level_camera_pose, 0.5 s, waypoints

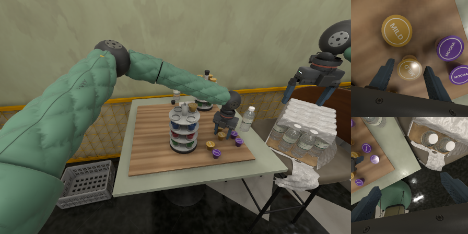R 474 265 458, 0 100 0, 99 0 -14, 110. L 245 521 550, 0 100 0, 82 0 -58, 55. Base. Camera 566, 0 59 81, 100 1 0
R619566365500600500599500486110 L561630388500600500582500442055 B500500500

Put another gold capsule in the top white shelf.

R619566364500600500599500486110 L561631387499600499582500442039
